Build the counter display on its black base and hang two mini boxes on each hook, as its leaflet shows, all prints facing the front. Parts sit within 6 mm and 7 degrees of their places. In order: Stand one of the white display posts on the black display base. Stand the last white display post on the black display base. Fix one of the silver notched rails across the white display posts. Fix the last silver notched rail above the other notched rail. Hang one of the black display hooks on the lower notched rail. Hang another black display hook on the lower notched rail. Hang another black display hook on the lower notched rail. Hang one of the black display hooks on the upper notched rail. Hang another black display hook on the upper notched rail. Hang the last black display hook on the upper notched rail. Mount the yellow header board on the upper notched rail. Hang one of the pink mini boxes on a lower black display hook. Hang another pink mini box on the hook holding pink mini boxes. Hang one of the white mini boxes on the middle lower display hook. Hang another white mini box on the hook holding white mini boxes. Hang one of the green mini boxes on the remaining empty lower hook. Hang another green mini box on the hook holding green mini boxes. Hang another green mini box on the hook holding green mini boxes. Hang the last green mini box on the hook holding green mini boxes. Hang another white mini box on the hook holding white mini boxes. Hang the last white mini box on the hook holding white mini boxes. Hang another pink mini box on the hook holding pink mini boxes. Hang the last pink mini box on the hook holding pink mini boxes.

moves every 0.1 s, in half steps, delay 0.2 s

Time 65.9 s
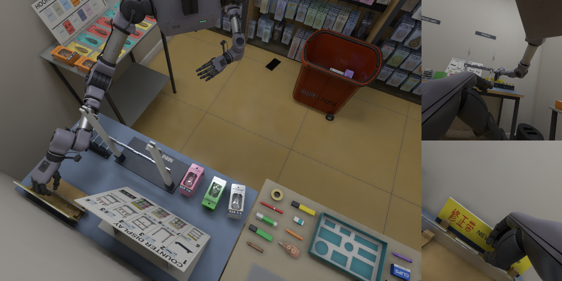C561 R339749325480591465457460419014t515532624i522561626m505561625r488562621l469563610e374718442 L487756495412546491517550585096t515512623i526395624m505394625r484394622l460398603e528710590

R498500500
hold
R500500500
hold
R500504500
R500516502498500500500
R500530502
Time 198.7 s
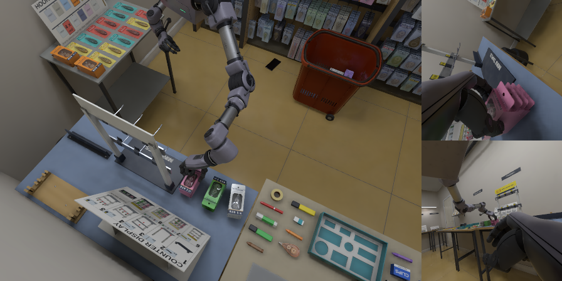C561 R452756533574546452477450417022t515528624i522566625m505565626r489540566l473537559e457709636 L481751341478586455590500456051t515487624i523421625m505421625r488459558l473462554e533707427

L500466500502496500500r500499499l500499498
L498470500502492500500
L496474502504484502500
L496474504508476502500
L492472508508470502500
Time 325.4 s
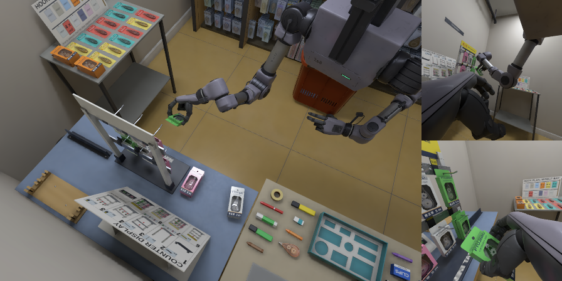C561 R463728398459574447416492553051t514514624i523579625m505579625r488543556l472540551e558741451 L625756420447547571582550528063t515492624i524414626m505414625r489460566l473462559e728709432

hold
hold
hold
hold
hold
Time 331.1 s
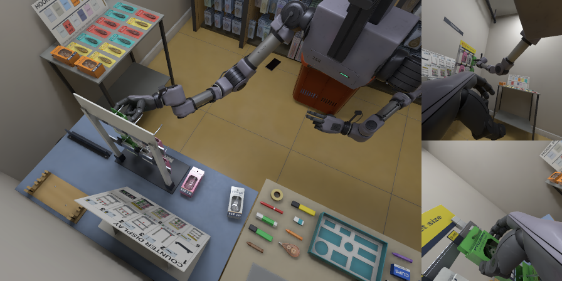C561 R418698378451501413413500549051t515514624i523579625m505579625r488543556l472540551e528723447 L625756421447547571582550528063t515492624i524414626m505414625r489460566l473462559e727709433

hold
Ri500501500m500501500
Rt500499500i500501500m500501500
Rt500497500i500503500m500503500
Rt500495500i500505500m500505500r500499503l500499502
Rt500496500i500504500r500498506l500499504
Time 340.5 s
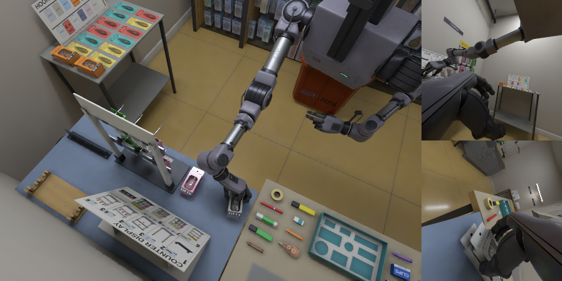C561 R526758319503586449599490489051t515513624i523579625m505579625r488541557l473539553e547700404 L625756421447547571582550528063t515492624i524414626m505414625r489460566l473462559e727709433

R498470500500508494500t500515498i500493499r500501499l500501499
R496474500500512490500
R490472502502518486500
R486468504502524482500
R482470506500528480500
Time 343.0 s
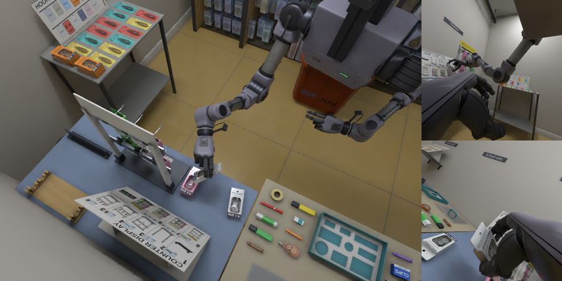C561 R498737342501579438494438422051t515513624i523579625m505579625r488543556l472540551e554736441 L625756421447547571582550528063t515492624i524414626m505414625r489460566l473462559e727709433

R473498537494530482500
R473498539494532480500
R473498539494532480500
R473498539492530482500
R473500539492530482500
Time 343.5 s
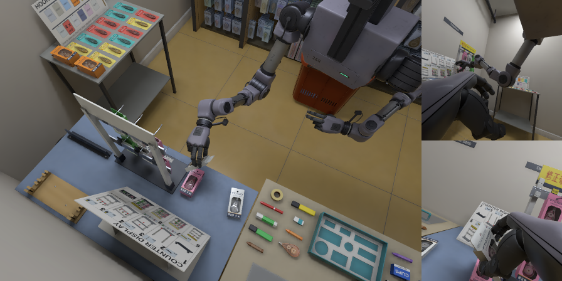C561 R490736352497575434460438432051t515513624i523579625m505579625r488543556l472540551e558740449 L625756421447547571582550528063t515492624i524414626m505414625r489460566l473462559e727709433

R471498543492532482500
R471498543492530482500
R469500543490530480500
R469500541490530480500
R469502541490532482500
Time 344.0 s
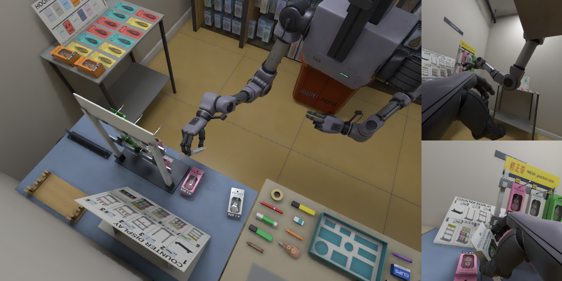C561 R481735363490570429433443453051t515513624i523579625m505579625r488543556l472540551e561743456 L625756421447547571582550528063t515492624i524414626m505414625r489460566l473462559e727709433

R467500539490532482500
R465502539490530482500
R463502539490530482500
R465502539488532482500
R465502537488532484500
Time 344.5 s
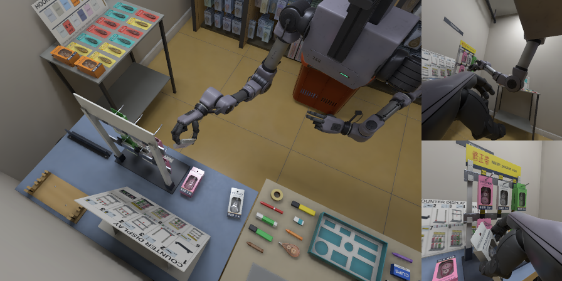C561 R472735374482565426414454480051t515513624i523579625m505579625r488543556l472540551e562744461 L625756421447547571582550528063t515492624i524414626m505414625r489460566l473462559e727709433

R463504533488530484500
R463504531486530484500
R463504531486532484500
R465504527486532484500
R464506521484532486500
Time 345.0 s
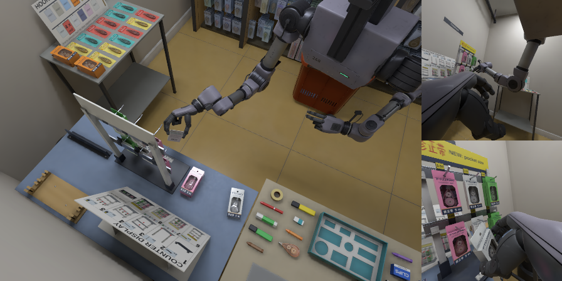C561 R461735384470559425406468512051t515513624i523579625m505579625r488543556l472540551e560744464 L625756421447547571582550528063t515492624i524414626m505414625r489460566l473462559e727709433

R464506517484532486500
R466506511484530486500
R468504501484530488500
R470504491484528488500
R474502482486522490500
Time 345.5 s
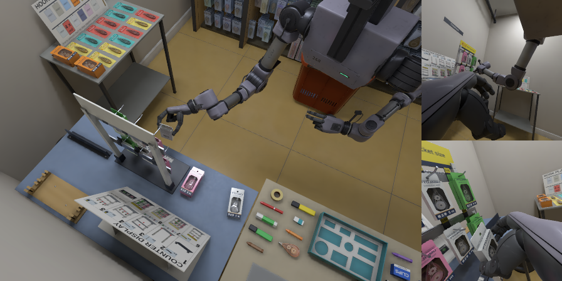C561 R451736389456553427411484542051t515513624i523579625m505579625r488543556l472540551e556742461 L625756421447547571582550528063t515492624i524414626m505414625r489460566l473462559e727709433

R482500478492514494500
R486500478496508496500
R488500480498504498500
R490500482
R494500486
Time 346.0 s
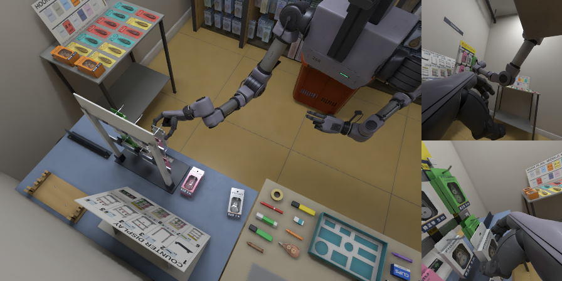C561 R445737384448549430418495557051t515513624i523579625m505579625r488543556l472540551e553739451 L625756421447547571582550528063t515492624i524414626m505414625r489460566l473462559e727709433

R496500492
hold
hold
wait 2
Rm500493499
hold
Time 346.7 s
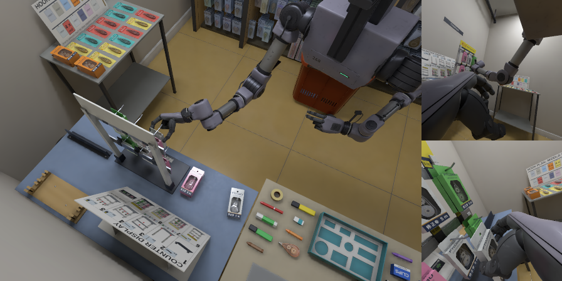C561 R444737381448549430418495557051t515513624i523579625m505579625r488543556l472540551e551738448 L625756421447547571582550528063t515492624i524414626m505414625r489460566l473462559e727709433

hold
R492498484
R483498472500500498500
R486496474
R492498484
R494500490
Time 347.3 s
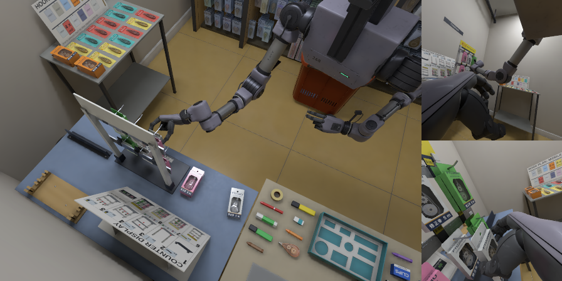C561 R442737378449549430418495557051t515513624i523579625m505579625r488543556l472540551e550736445 L625756421447547571582550528063t515492624i524414626m505414625r489460566l473462559e727709433

R494500490
R492500486
R492504484
R492504484
R492504484
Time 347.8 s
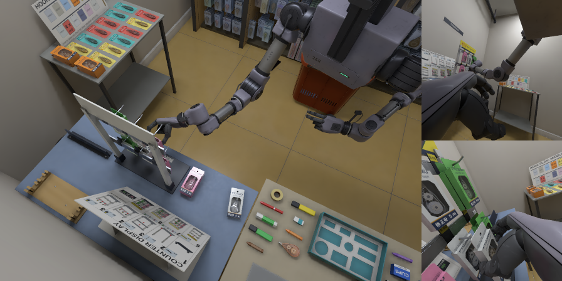C561 R440736374449549430418495557051t515513624i523579625m505579625r488543556l472540551e548734442 L625756421447547571582550528063t515492624i524414626m505414625r489460566l473462559e727709433

R490502480
R488500478
R488500478
R490500482
R494500490
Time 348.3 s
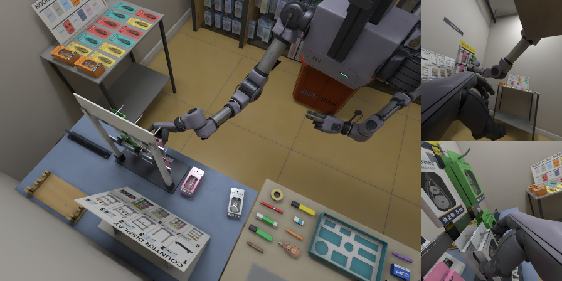C561 R437737369449549430418496557051t515513624i523579625m505579625r488543556l472540551e545730438 L625756421447547571582550528063t515492624i524414626m505414625r489460566l473462559e727709433

hold
R500500500
hold
Rt501512499i500495500m500494499
Rt500504500i500498500m500498500
Rt500499500i500501500m500501500
hold
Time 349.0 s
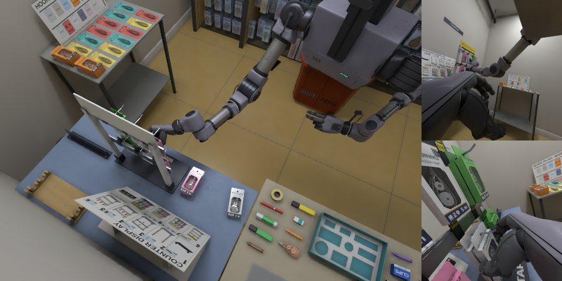C561 R436737367449549430418496557051t515513624i523579625m505579625r488543556l472540551e544728435 L625756421447547571582550528063t515492624i524414626m505414625r489460566l473462559e727709433

Ri500501500m500501500
Rt500499500i500501500m500501500
Rt500497500i500503500m500503500
Rt500495500i500505500m500505500r500499503l500499502
Rt501497500r500498506l501498505
Rr500497507l501497506
R502500504r500498506l500498505 L498500498t500501500i500498500m500498500
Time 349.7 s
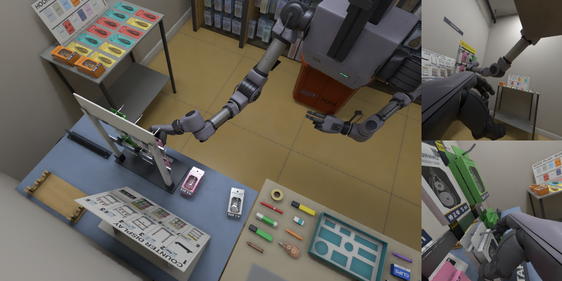C561 R436737367449549430418496557062t514508624i524585625m505585626r488542558l472540552e544728435 L625756421447547571582550528063t515492624i524414626m505414625r489460566l473462559e727709433

R510500520r500499504l500500504 L488502482496500500500
R521500536 L473504465494502498500i500499500m500499500
R523500538 L455504445490502498500t500501500
R521500534500496500500r500500501l500500501 L443504429486502498500
R523502532502490502500 L432502419484502496500
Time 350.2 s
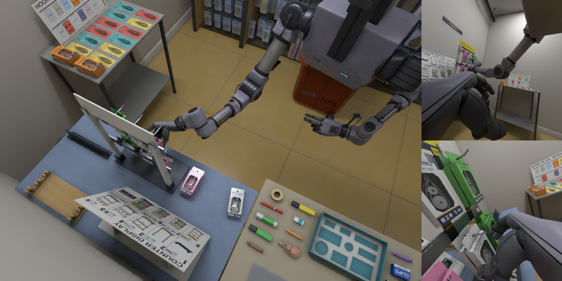C561 R439737372449550430418496557064t515507624i524586625m505586626r489540565l473538559e546731439 L621756415448549570582551525065t515493624i524413626m505413625r489460566l473462559e725713431

R535504533502482504500 L428500417484504496500
R553508537500474506500 L428498419484502496500
R571512537500468506500 L431496423482502494500
R585514532502464506500 L431494423482502494500
R593514528502462506500 L426490419482502494500
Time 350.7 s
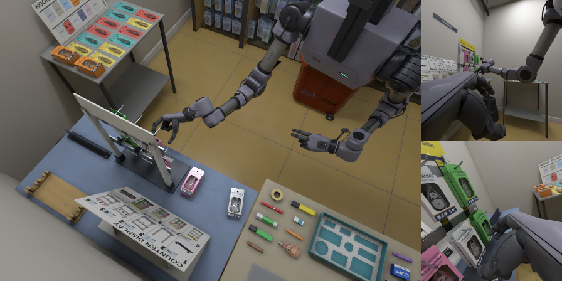C561 R450738381459549423410492543064t515507624i524586625m505586626r489540566l473538560e553740452 L602757393452560563584551516066t515493624i524413626m505413625r489460566l473462559e707733421

R596514522500462506500 L426488421482502492500
R598516518500462506500 L427488423482500492500
R602516520500464506500 L427486423480500492500
R602516520498464506500 L425484423480502490500
R602516518498462506500 L423482423480502490500
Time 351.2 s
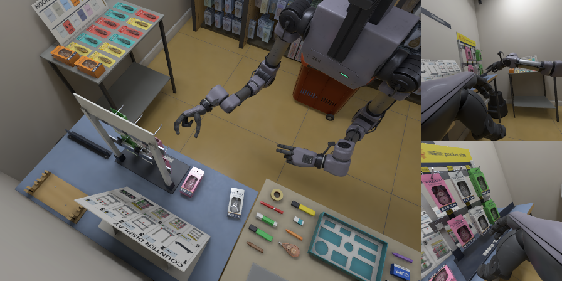C561 R477742388484548414402486511064t515507624i524586625m505586626r489540566l473538560e569746473 L582755371457573553588548506066t515493624i524413626m505413625r489460566l473462559e678746407

R600514518500464506500 L425482425480500490500
R602514518500466506500 L425482427480500488500
R604516518500466506500 L423484427480502486500
R600514520498466506500 L423486427478502486500
R600514522498466504500 L419488426478500486500
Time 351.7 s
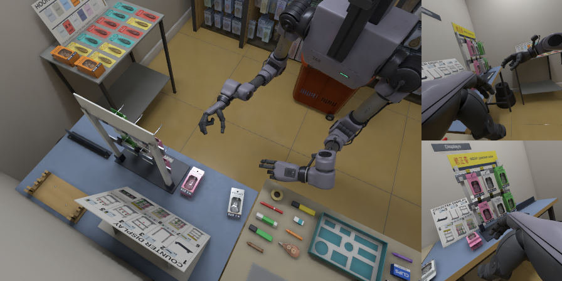C561 R506746393508548413404479480064t515507624i524586625m505586626r489540566l473538560e585746491 L562751350466585540592539496066t515493624i524413626m505413625r489460566l473462559e647746391

R602514522498466504500 L419492428476500484500
R602512522498466506500 L419496430474500482500
R602512524498466506500 L419500432472502481500
R601512526498468506500 L421508437472502479500
R603512528498468506500 L431520447472502479500
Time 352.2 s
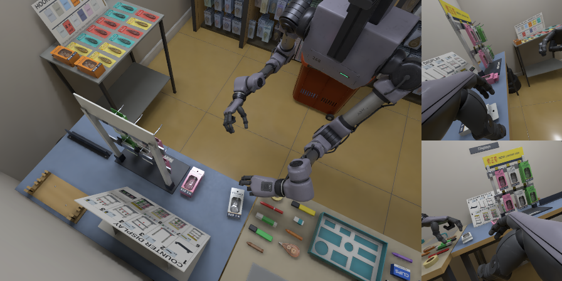C561 R535749399530548418416473453064t515507624i524586625m505586626r489540566l473538560e596739507 L540749330481596522597522488066t515494624i524413626m505413625r489460566l473462559e622733376

R601512528498468504500 L451528463476502480500
R599512532496468504500 L474530480482502486500
R599510536496470506500 L486526492488502492500
R599510540496470506500 L494520498492500496500
R599510540494468504500 L498510498496498498500
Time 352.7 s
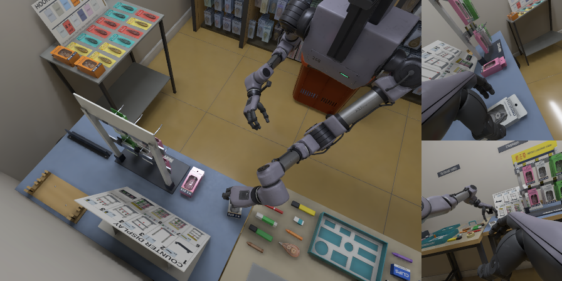C561 R563752407549549428434467433064t515507624i524586625m505586626r489540566l473538560e605730520 L527755318498600503598502483066t515494624i524413626m505413625r489460566l473462559e606717368

R595510542492468504500 L500506498
R591510546492470506500 L500502498498500500500
R593510552492470506500 L500502500
R589508554492472504500
R581508554492474504500
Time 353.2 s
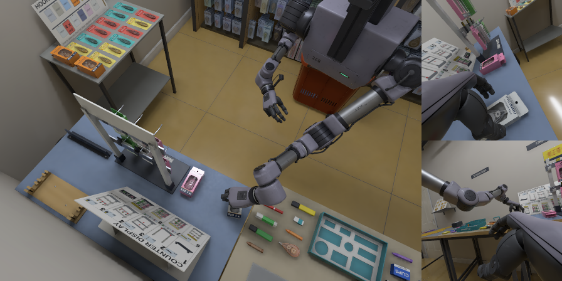C561 R590754419564549440457458420064t515507624i524586625m505586626r489540566l473538560e611719531 L527756318500600500599500483066t515494624i524413626m505413625r489460566l473462559e605716368

R571508551492476504500
R555506541492480502500
R537506529494486500500
R518504516498492500500
hold
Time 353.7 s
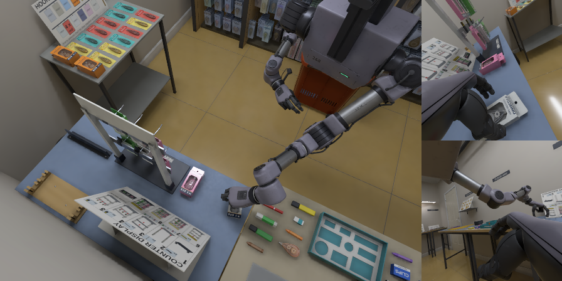C561 R609755432573547450475451417064t515507624i524586625m505586626r489540566l473538560e616709537 L527757318500600500599500483066t515494624i524413626m505413625r489460566l473462559e605716368

hold
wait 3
L502498500
hold
hold
hold
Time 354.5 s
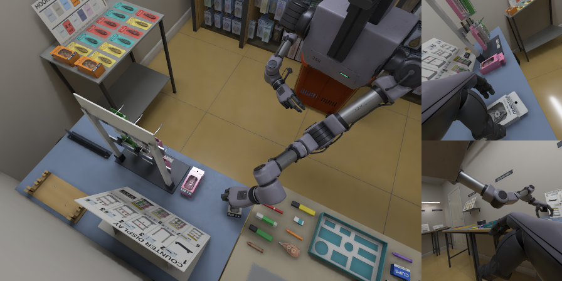C561 R611755434574547452477450416064t515507624i524586625m505586626r489540566l473538560e616708537 L527756318500600500599500483066t515494624i524413626m505413625r489460566l473462559e605716368

L500510500502504498500
L502520500502506498500
L502524498500504500500
L500526500
L500526502
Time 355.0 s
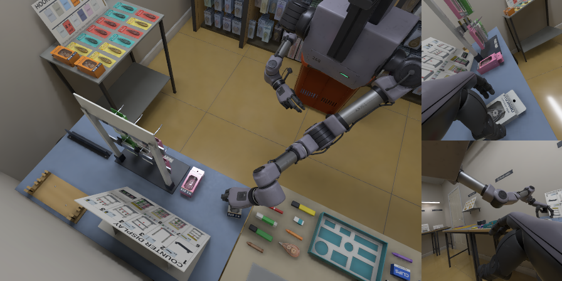C561 R611755434574547452477450416064t515507624i524586625m505586626r489540566l473538560e616708537 L527759318501600500598500480066t515494624i524413626m505413625r489460566l473462559e605716367

L500522500
L500512500
hold
hold
Lt500497500i500503500m500504500
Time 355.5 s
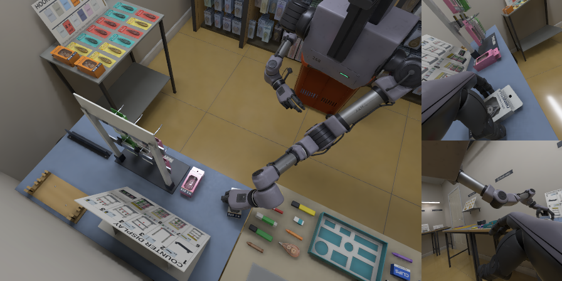C561 R611755434574547452477450416064t515507624i524586625m505586626r489540566l473538560e616708537 L527764318500600500598500480066t515494624i524413626m505413625r489460566l473462559e606716367

L500500500t500495500i500504500m500505500
Li500504500m500505500
Lt500496500i500505500m500505500
Lt500496500i500505500m500505500
Lt500496500i500505500m500505500
Lt500501500i500505500m500500499
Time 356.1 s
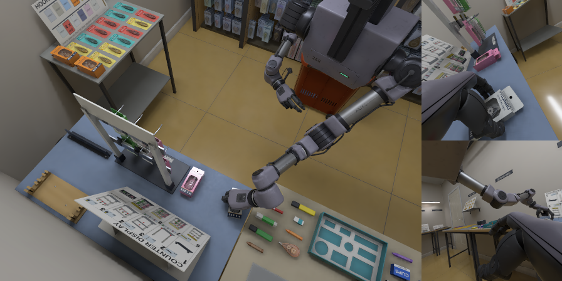C561 R611755434574547452477450416064t515507624i524586625m505586626r489540566l473538560e616708537 L527764318500600500598500480055t515489624i524419626m505419626r489460566l473462559e606716367

Lt501495500i500502500m500502500
Lt501489499i500503499m500504499r500499498l500500498
Lt501483498i500505499m500507499r500500497
Lt501485498r500500497l500500497
Lt501485498i499508499m500509498r500500497
Lr500500497l500500498
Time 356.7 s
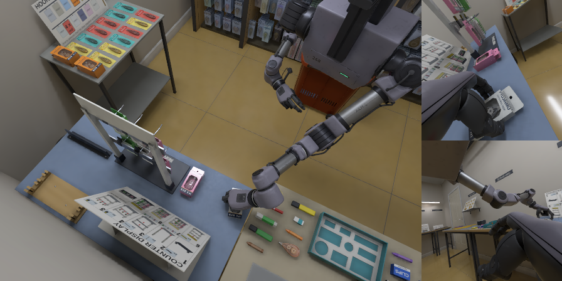C561 R611755434574547452477450416064t515507624i524586625m505586626r489540566l473538560e616708537 L527764318500600500598500480052t515487624i523420625m505421625r489460564l473462558e606716367

Lr500500497l500500498
Lr500499497l500500498
L500492500
L500478500r500499498l500499498
L500468500
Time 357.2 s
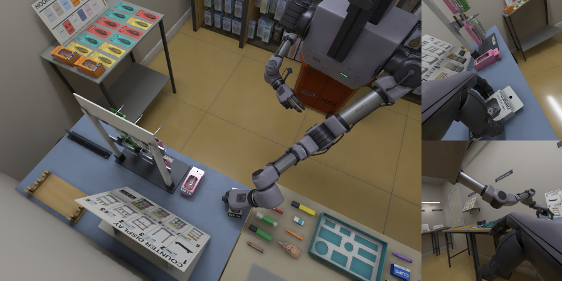C561 R611755434574547452477450416064t515507624i524586625m505586626r489540566l473538560e616708537 L527764318500600500598500480051t515487624i523421625m505421625r489460559l473462555e606716367

L500466500r500499498l500499498
L500468498502496502500
L502470496502490506500
L508468494504484508500r500499499l500499499
L514462490506478512500
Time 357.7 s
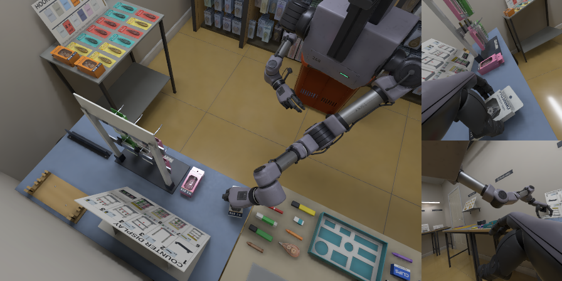C561 R611755434574547452477450416064t515507624i524586625m505586626r489540566l473538560e616708537 L527757318500600501598501481051t515487624i523421625m505421625r488458556l473461552e605716367

L520458484506472516500
L528458481506470518500
L532462481506470516500
L534466479506468516500
L538468477506468518500
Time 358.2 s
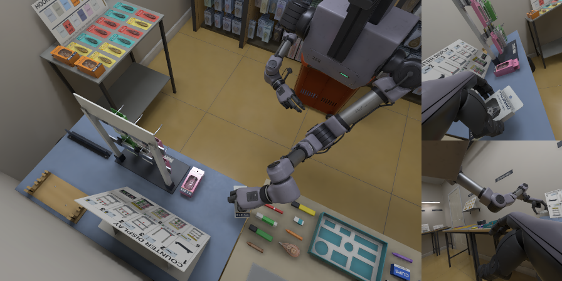C561 R611755434574547452477450416064t515507624i524586625m505586626r489540566l473538560e616708537 L531746314486599504599514504051t515487624i523421625m505421625r488457555l472460551e610722371

L540470479506470518500
L542470479506470518500
L544470479506468518500
L546470479506468518500
L546472481504470518500
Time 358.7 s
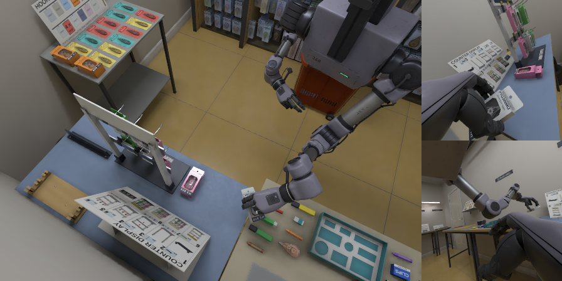C561 R611755434574547452477450416064t515507624i524586625m505586626r489540566l473538560e616708537 L541737309469595503590528533051t515487624i523421625m505421625r488457555l472460551e619730374

L546474481504470518500
L548474481504468520500
L550472483504470520500
L552472483504470520500
L552472483504470520500
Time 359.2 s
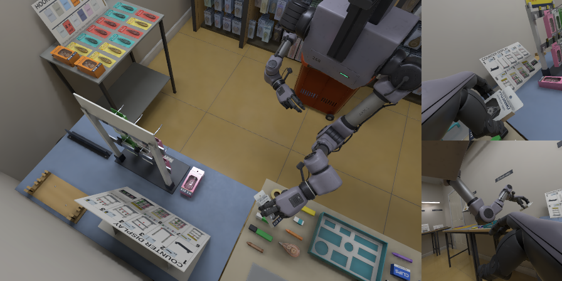C561 R611755434574547452477450416064t515507624i524586625m505586626r489540566l473538560e616708537 L553729303452588496570541559051t515487624i523421625m505421625r488457555l472460551e628737378

L552474485504470520500
L554474485504470520500
L554474485504470520500
L554474485504470520500
L556474487504470520500t500485498l500499500
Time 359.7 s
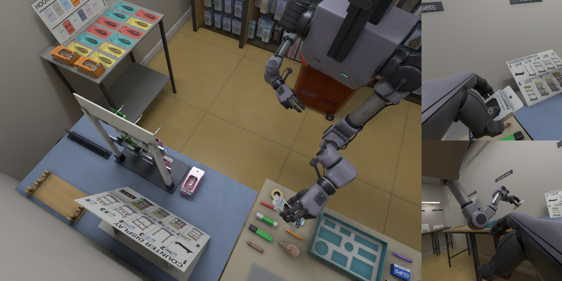C561 R611755434574547452477450416064t515507624i524586625m505586626r489540566l473538560e616708537 L567720298439578484541549577051t515487624i523421625m505421625r488457555l472460551e638742383

L556474489504470522500
L556476489502470522500
L552478491502472520500
L548480493502474518500
L538482495500478516500
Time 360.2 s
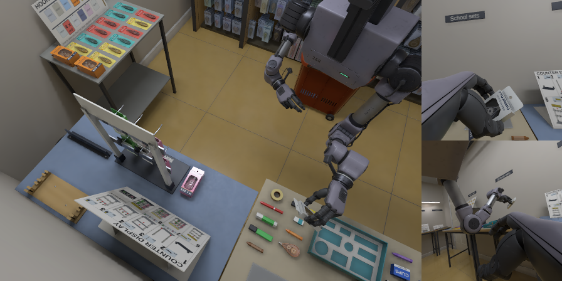C561 R611755434574547452477450416064t515507624i524586625m505586626r489540566l473538560e616708537 L582713294431565468508550586051t514487624i523421625m505421625r488457555l472459551e646745387

L528488495500484512500
L516494498500492506500
L506496500500496502500
L502498500
hold
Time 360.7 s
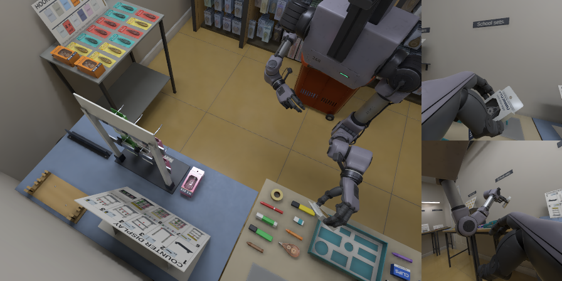C561 R611755434574547452477450416064t515507624i524586625m505586626r489540566l473538560e616708537 L591708293430557457486549586051t514487624i523421625m505421625r488457555l472459551e650746390

hold
B500499500
B502495499
B503488497
B505482496
